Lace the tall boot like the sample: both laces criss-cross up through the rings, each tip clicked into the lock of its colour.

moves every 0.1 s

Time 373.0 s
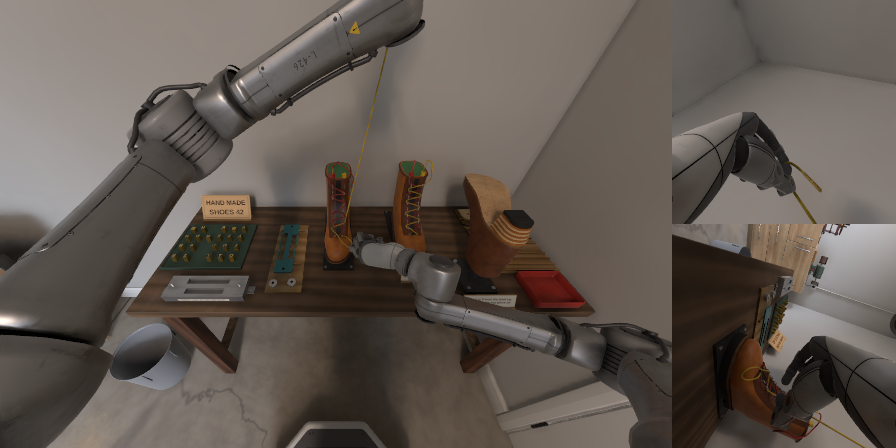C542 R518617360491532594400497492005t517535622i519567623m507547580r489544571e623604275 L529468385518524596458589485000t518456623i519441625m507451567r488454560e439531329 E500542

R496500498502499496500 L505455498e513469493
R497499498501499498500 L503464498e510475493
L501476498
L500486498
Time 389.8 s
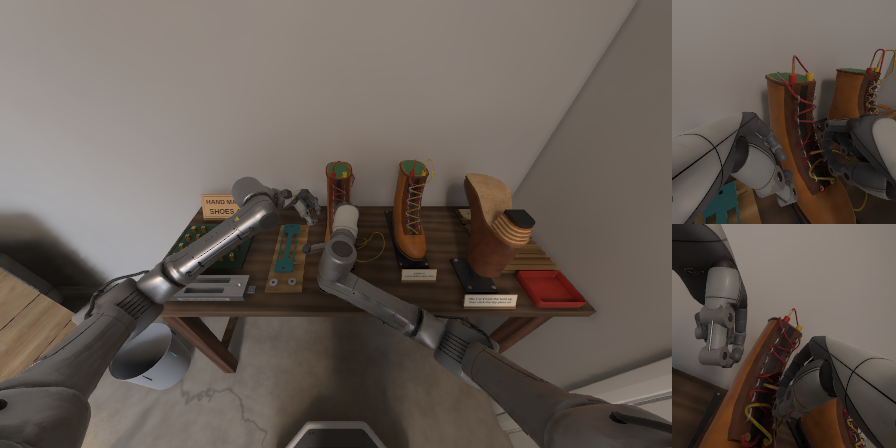C542 R503617385508570571519429568000t519544622i520559624m507548571r489545563e565629289 L481616386559581495481507402005t517465622i518433624m507453580r489456572e391604299 E500542

hold
R501499499
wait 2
R500500502499500501500 L502500499503500500500
R500502506498500501500 L503501500505500500500
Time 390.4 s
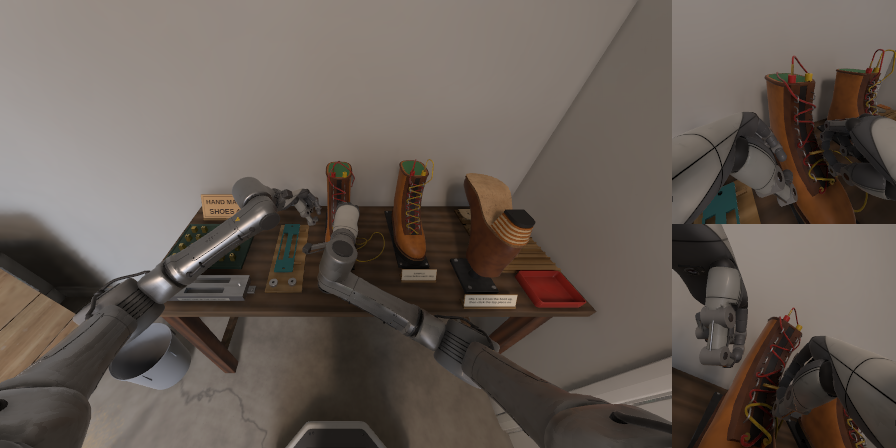C542 R503617385508570571519429568000t519544622i520559624m507548571r489545563e565629289 L481616386559581495481508402005t517465622i518433624m507453580r489456572e391605298 E500542

R499502506497500500500 L503502501506500500500
R498502504497500499500 L503502502506500500500
R497502503498498502500 L503503502507500500500
R497502502499494507500 L504502501507500500500
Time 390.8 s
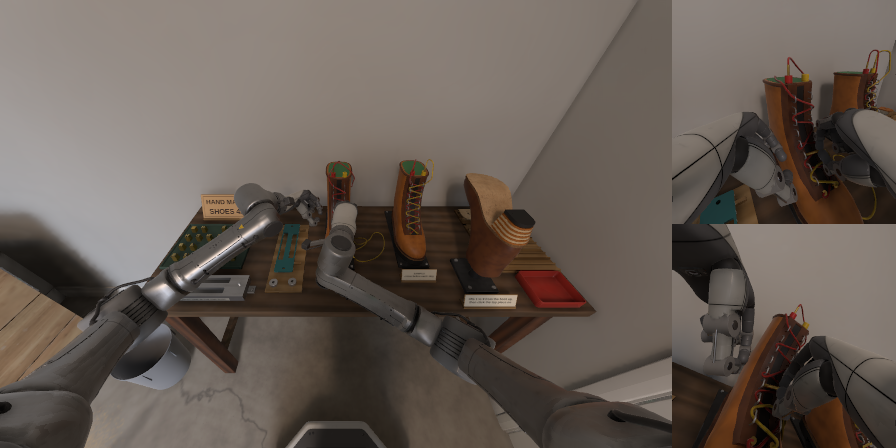C542 R501619388508573568519432571000t519544622i520559624m507548571r489545563e563628290 L482617387559581502481516403005t517465622i518433624m507453580r489456572e392608296 E500542

R498503502500491511500 L504502501506500500500
R499503503500490513500 L503502501506500500500
R498502503500490512500e516500496 L503503502506500500500
R497501502500491511500 L503503502507500500500
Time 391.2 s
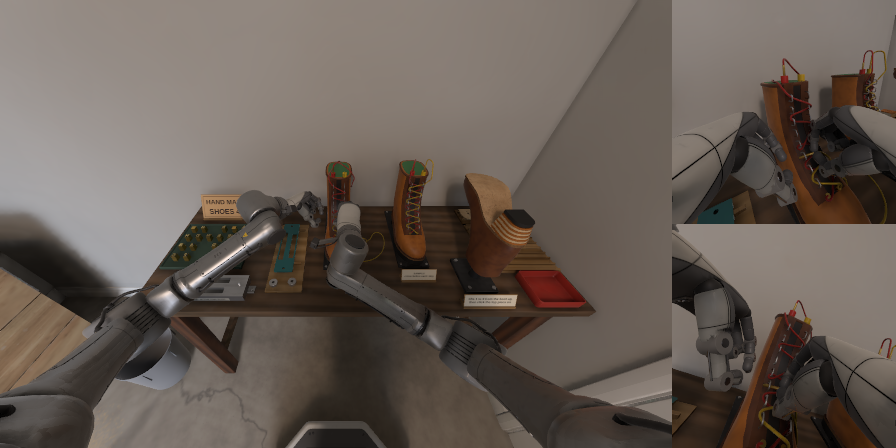C542 R499621390485573567520436574000t519544622i520559624m507548571r489545563e569629288 L483619388558581510481526405005t517465622i518433624m507453580r489456572e394611294 E500542

R495501501500493509500 L503502502507500500500
R495501500500495506500 L503501501506500500500
R497500500500497503500
L501500499
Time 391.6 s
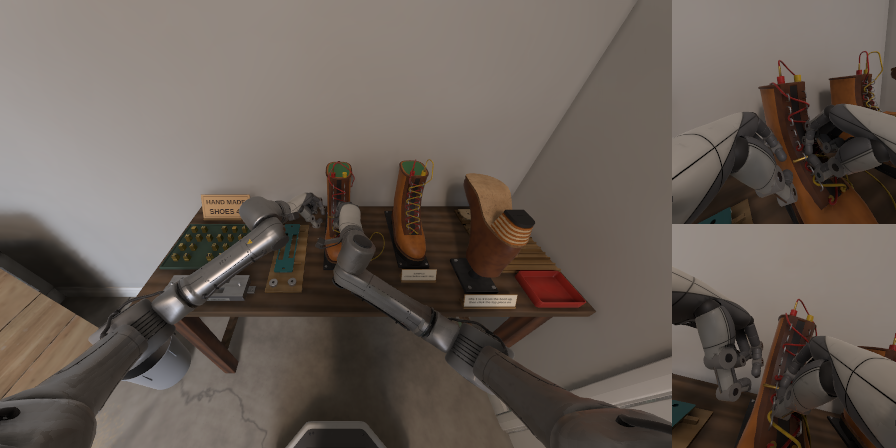C542 R497621390473571565520438576000t519544622i520559624m507548571r489545563e571629287 L484620390558580517481534408005t517465622i518433624m507453580r489456572e395614293 E500542

hold
Rt500504499i500496499
Rm500500501r500500501
Rm500500502
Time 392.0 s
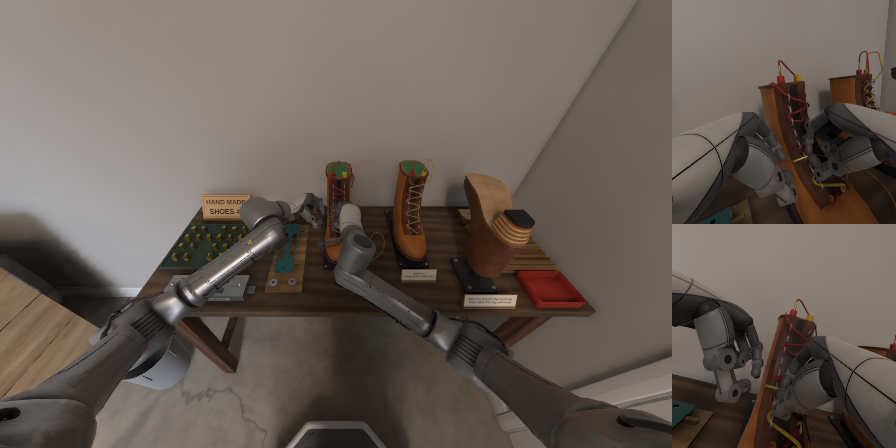C542 R497621390473571565520438576000t519544623i519559624m507548571r489545563e571629287 L484620390558579517481534408005t517465622i518433624m507453580r489456572e395614292 E500542

Rr500499502 L501499499504499499500
L503500500511498497500
L506502500520497495500
L507503499527496493500
